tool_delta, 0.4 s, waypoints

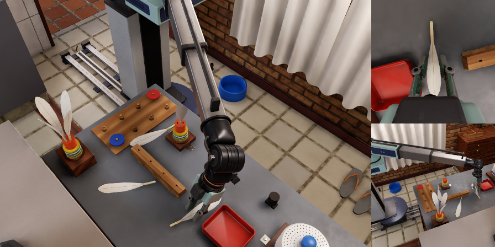R 31 896 397, -32 93 -19, -52 -1 85, 27. Base. Camera 915, 0 78 63, 100 -1 0

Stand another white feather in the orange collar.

R514500463500500500499 B500500500
